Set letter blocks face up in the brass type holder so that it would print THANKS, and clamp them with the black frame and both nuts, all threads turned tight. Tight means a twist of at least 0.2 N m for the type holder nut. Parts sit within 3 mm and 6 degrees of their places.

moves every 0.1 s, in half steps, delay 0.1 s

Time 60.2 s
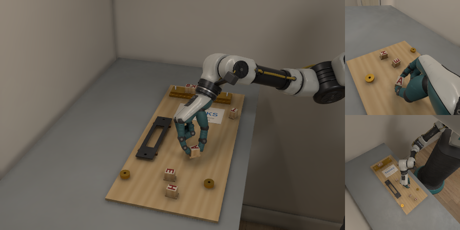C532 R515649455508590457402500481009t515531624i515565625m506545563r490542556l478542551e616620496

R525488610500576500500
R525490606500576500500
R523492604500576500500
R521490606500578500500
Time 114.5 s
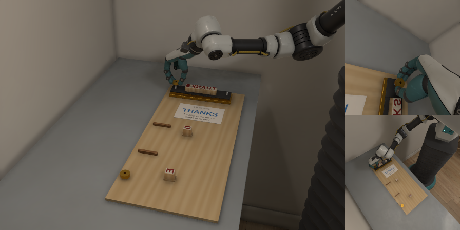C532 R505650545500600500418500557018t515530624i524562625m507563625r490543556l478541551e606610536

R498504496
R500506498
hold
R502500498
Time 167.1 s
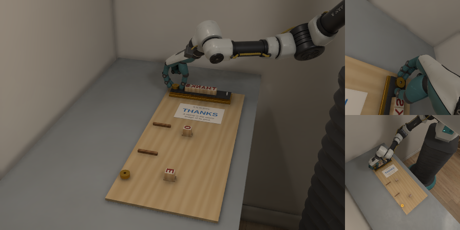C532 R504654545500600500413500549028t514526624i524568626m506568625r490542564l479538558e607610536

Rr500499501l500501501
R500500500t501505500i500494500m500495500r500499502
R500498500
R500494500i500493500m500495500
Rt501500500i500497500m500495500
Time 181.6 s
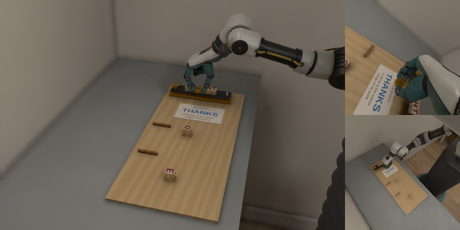C532 R523641515500600500407500536018t515529624i524563626m507561626r490543556l478542551e620609480

Rt501509498i499493498m499497499 B510522476
Rt501508498i499494498m500498499 B504510489
Rt501507498m500498499
Rl500500501
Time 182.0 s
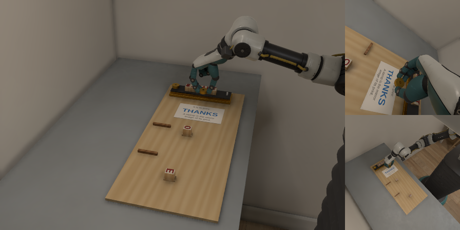C532 R525641514500600500409500542018t515529624i524563626m506561626r490543556l478542551e621609475

Rr500500501
Rt501510498i499493498m500497499
Rt501513497i499492498m500496499
Rm500496498r500500499
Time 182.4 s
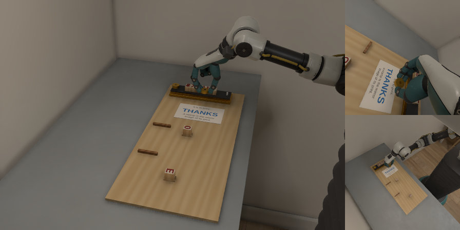C532 R526641514500600500409500542018t515529624i524562625m506561625r490543557l478542552e621610474

Rt501512497l501500499
Rt501509498i499493498m500497499
Rt501508498i499494498m500498499
Rt501507498
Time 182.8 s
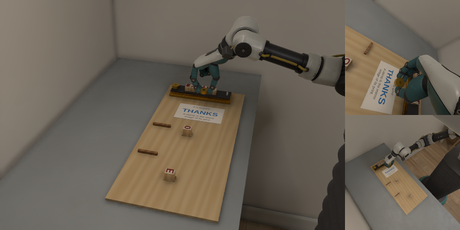C532 R526641514500600500409500542018t514529624i524562626m507562625r490543556l478542551e621610474

Ri499495498l500500501
R506492503500502500500r500500501
R519488513500504500500t502509498i499494498
R535492531500510500500t502513497i498492498m499496499
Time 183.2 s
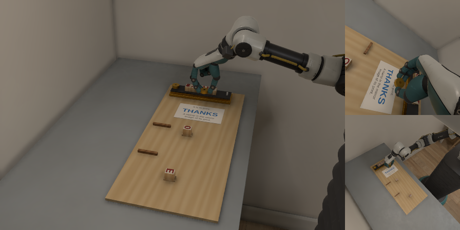C532 R527640515500600500410500543018t514529624i524562625m507562625r490543557l478542551e623608476

R552504544500514500500t502515496i498491497m499495498r500500499
R563514554500518500500l500500499
R563520554500518500500t502512497
R559524552500518500500i499492498m500496499
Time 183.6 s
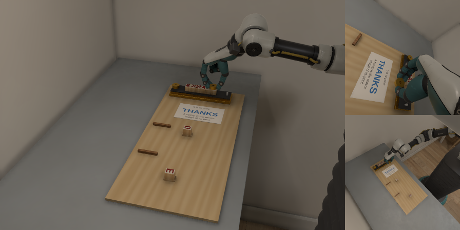C532 R535642523500600500413500550017t515530624i524562625m506561625r490543556l478542551e632602482

R554526548500516500500m500497499
R541526537500512500500t502512497
R527524524502508499500t501510498i499493498
R514516508t501509498m500498499
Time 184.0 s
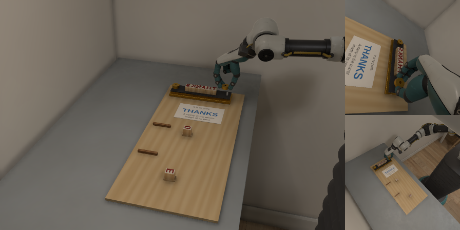C532 R547648533500600500420500559017t515529624i524562626m506561625r490543556l478542551e641594486

R505506502t501508498i499494498
Rt501506499m500499500
Rt501505499i499495499r500500501l501500501
Rr500500502l501499502
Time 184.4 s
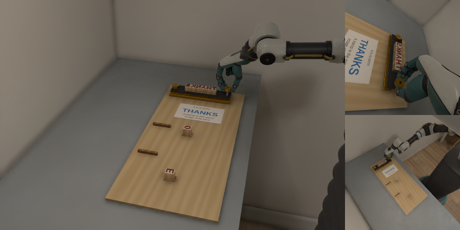C532 R548650534500600500420500560018t514529625i524562625m506562626r490543556l478542551e641595486

Rt501505499i499496499r500499502
Rt501504499i499497499m500499499r500499502l501499502
R498496497t501503499r500499502l501499502
Ri499498499r500499503l500499503
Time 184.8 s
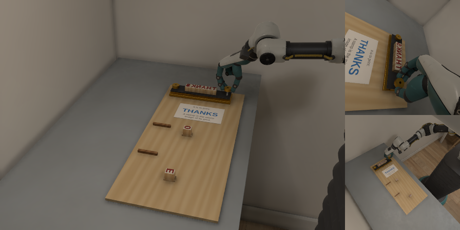C532 R548650534500600500420500560019t514528625i524562626m506562625r490542559l479540553e641595486

Rt501505499i499497499
Rt501509498i499495498m500498499r500500501l500500501
Rt502513497i499492498m500496499r500501498l501501498
Rt502515496m500495498
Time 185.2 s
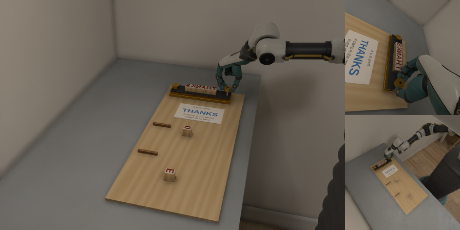C532 R548650534500600500420500560018t515529624i524563625m506561625r490541561l478540555e641595486

Ri499491497m500495498r500500497
R501500497t501512497i499492498r499501497l500501498
R501504497t501510498m500496499
R501508497i499493498m500497499l500501498
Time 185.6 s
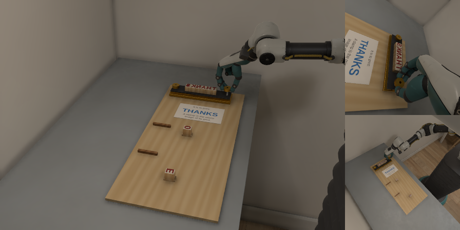C532 R548650534500600500420500560017t515529624i524562626m506561625r490542557l479541552e641595485

R499506498t501508498i499494498m500498499r500501499
Rt501506499i499495499m500499500
Rt501505499i499496499r500500501l500500501
Rt501504499i499497499m501500500r500499502l500499502
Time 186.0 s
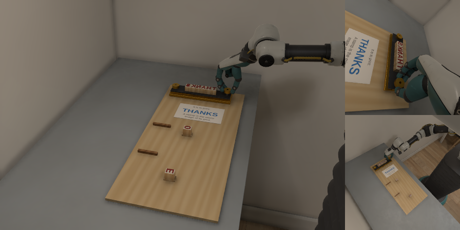C532 R548651534500600500420500560018t514528625i524562626m506561625r490543556l478542551e640596485

R499500498498500501500t501504499r500499503l501499503
Rt501503499r500499504l501499503
Rt501504499l501499503
Rt501508498i499496499m499499500r500499502
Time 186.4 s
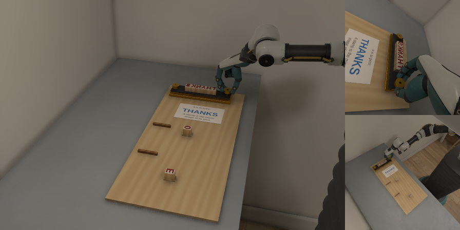C532 R548652534500600500420500560019t515528625i524562625m507561625r490542560l479540555e640596485

R501492497t501511497i499495498m499497499r500500499l500500499
R501484497t501512497i499494498m499496499r500500497l500500498
R499482498t502512497i499493498
Rt502513497i499492498m500495498r500501497l500501498
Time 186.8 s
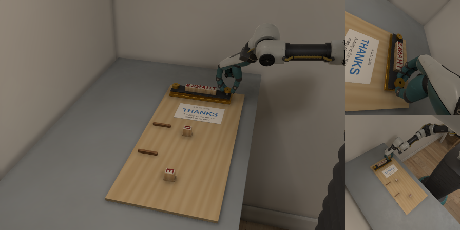C532 R548650534500600500420500560018t514529624i524562625m506561625r490541559l479540554e641595486

Rl500501498
Rt502511497m500496498r500501498
Rt502510498i499493498m500497499r500501498l500501498
R501498497t501508498i499494498m500498499l500501499
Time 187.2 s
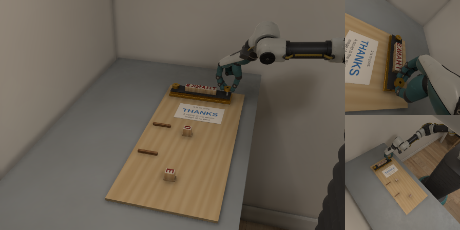C532 R548650534500600500420500560017t515529624i524562626m506561625r490542557l478541552e641594486

R502502499t501507498i499495498
R502504499t501506499i499495499r500500501l501500501
R501506497t501507499
R499506498t501510498i499493498m500497499
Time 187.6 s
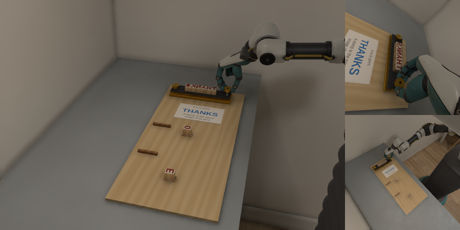C532 R548651534500600500420500560018t515529624i524562626m506561625r490543556l478542551e641595486

R499504498t501509498i499494498m500498499
Rt501506499i499495499m500499500
Rt501505499i499497499r500499501l500499501
Rt501504499r500499502l500499502
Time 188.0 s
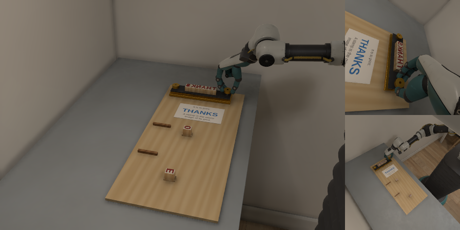C532 R548651534500600500420500560018t514528625i524562626m506561625r490543557l479542552e640596485

Rt501503499i499497499m500499500r500499503l500499503
R501492497m501500500r500499503
R501484497t501505499r500499503l501499502
R499484498t501507498i499496499m500498499r500500501
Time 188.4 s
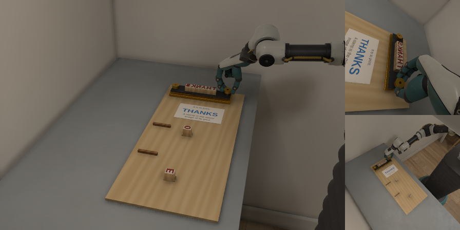C532 R548651534500600500420500560019t515528624i524562626m507562626r490541561l478540555e641595486

R499488498t501509498i499495499r500500499l500500499
Rm499497499r500501498l500501498
Rt501509498i499493498r500500497
Rl500501498
